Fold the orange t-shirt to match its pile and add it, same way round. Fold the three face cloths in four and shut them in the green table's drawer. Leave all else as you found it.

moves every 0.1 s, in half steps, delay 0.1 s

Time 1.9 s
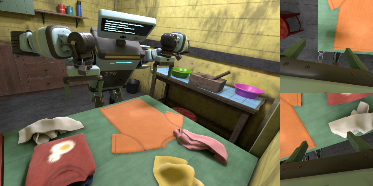C524 R451568376499600500415499447110e381525404 L542560447500600500416500446110e583516511

hold
B501498501
B503493504
B505487508
B508480512
B510475515
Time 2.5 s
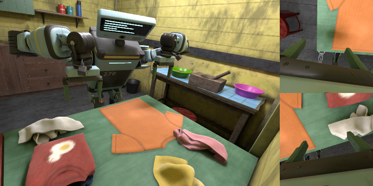C524 R452568372499600500417499445110e380525398 L541560445500600500417500444110e580516510

B512471517
B513468519
B513466520
B513467520
B513468520
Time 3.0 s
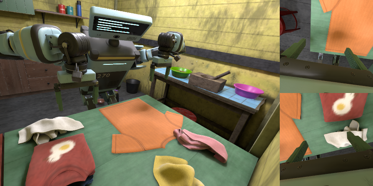C524 R452568358499600500420499440110e379525382 L536560437500600500421500439110e572516505

B512471518
B510475515
B508480512
B506486508
B503492505
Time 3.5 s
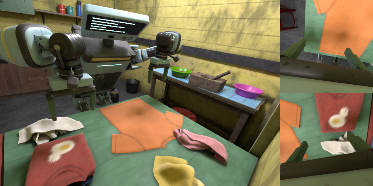C524 R454569345499600500424499435110e380525363 L533560429500600500425500434110e564516499

hold
hold
hold
hold
hold
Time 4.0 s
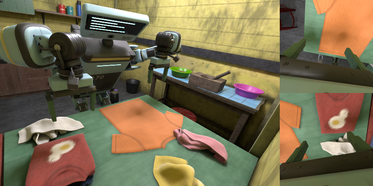C524 R454568345499600500424499434110e380525362 L533560429500600500425500434110e563516499

hold
hold
R508500502500500500497 L486500497500500500497
R517502502500500500490 L470500494500500500491
R526504502 L454502490
R532506503500500500492 L442504486500500500493
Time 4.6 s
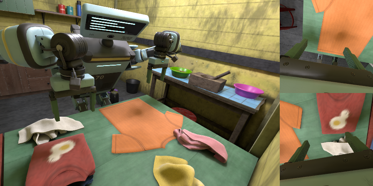C524 R457569345499600500425499434100e383525362 L528560428500600500425500434101e562515496

R538508504 L429506484
R541510503500500500491 L423508483500500500492
R541512503 L426510483e470484458
R541514503500500500492 L429512484500500500492
R538516504 L431514485
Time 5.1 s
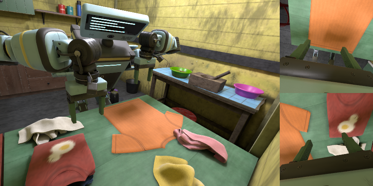C524 R467571346499600500425499434076e394525361 L509562424501600500425501434079e554511484

R537516503501500498492 L431518485499502502493
R535516502 L436520485
R532518503498500499491 L440520485499500502492
R529518504e526500502 L444522487
R528520503500500500492e526502502 L446524488500500500492
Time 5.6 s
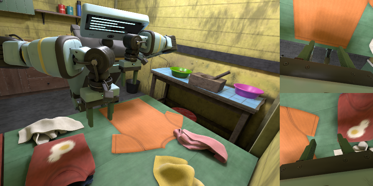C524 R476575347499600500425499434058e401526361 L493566420500600500425500434063e547512474

R529520501e526506502 L446526486
R526524502501502498491e524506501 L450528488500500500493
R521522502e522508500 L454528488
R520522501500500500492 L456528489499502502492
R518524500 L460530491e471506474
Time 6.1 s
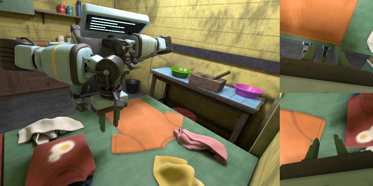C524 R483581347500600500424500435041e407528361 L478573417501600500425500434048e538513465

R518524500500500500492 L464532491500500500493
R513524500 L464532491
R512526499 L466534492500500500492
R512526499 L471534492
R509528500 L475536492
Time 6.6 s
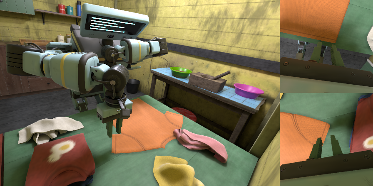C524 R488588347500600500424500435025e412531361 L468582414500600500424500435025e531517458

R509532500 L477540493
R507532499 L479546494
R504532500 L485548495
R504530500 L488548496
R503524499 L492538498e499536488
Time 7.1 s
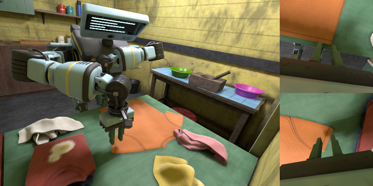C524 R490597347500600500424500435025e414536361 L462595412500600500424500435025e525524452

R500516500 L495526497e503538490
R500508500 L498514499e502518496
hold
hold
hold
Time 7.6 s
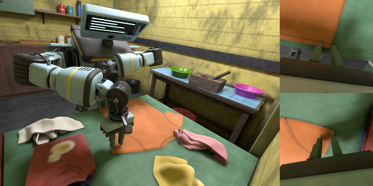C524 R490601347499600500424500435025e415538361 L461601412500600500424500435025e525529451

L500502500
R500508500 L501508498
R500514500 L501512498
R502516501 L501514498
R502516501 L503516499
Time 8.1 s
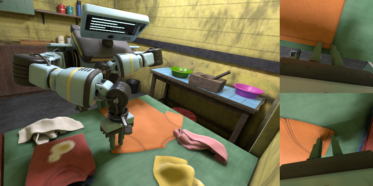C524 R490602347500600500424500435025e415538361 L461602412500600500424500435025e525530450

R500516500 L503516499
R500516500 L500514500
R500516500500500500497 L500512500500500500497
R500514500500500500508 L501510498
R500510500 L500508500
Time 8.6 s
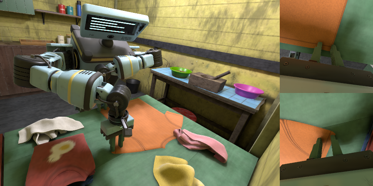C524 R490604348500600499424499435023e415540361 L461604412501600500424500435022e525532450

L498506499
hold
R500508500
hold
L501504498
hold
R500508500500500500496 L500506500499500502497
hold
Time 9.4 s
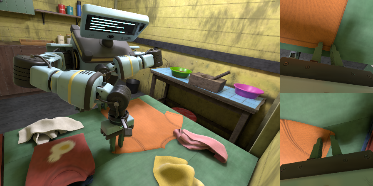C524 R490604348500600499424499435022e415540361 L461604412501600500424500435022e526532450

R500506500 L500506500500500500496
R500508500
R500508500503500499497 L501504498499500502497
R502508501
R502508501500500500496 L500506500500500500497
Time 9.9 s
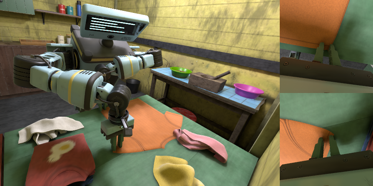C524 R491604348500600500424500435017e415540361 L462604412500600500424500435015e526532450

L502506501
R501508503502500501497 L502506501500500500497
hold
R502506501500500500497 L502506501500500500497
R502508501
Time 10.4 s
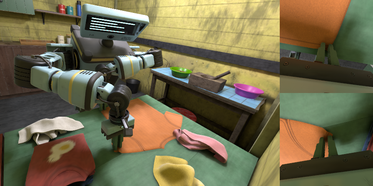C524 R491604348500600500424500435005e415540361 L462604412500600500424500435004e526531450

R502508501500500500497 L502504501
L504506502
R502508501502500501507
hold
R500508500500500500495 L502506501502500501495
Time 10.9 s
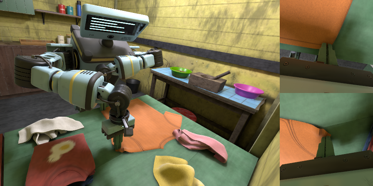C524 R491604348500600500424500435004e416540361 L462604412500600500424500435004e527531450

hold
L502506501500500500500
hold
R500506500
L502506501
R500508500
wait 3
R500502500 L502504501
R501496503 L504502502
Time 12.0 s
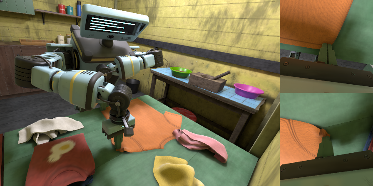C524 R491604348500600500424500435000e416540361 L462604412500600500424500435002e527532451

R503488504 L504500502
R504478505 L501496503
R504474505 L501494503
R503476504 L501494503
R504482502 L502494501
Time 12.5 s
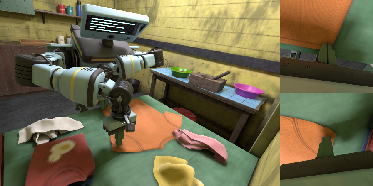C524 R492599349500600500424500435000e416538361 L463603413500600500424500435002e527531451

R504486502 L502494501
hold
L500500500
hold
hold
hold
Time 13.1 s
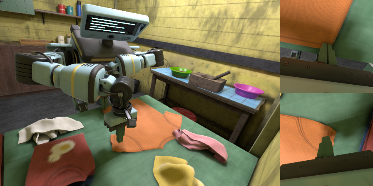C524 R493597350500600500424500435000e416537361 L463603413500600500424500435002e528531451

R500504500500500500510
R500510500500500500526
R503514499
R503516499500500500515
R503516499
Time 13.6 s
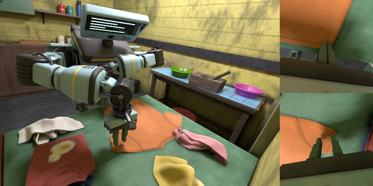C524 R493599350500600500424500435033e417538361 L463603413500600500424500435002e528531451

R503512499
R502506501
R500502500
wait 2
R500504500
R500512500
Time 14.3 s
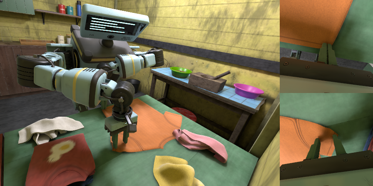C524 R493601350500600500424500435036e417539361 L463603413500600500424500435002e528531451

R500518500
R500518500
R500516500
R500514500
R500512500
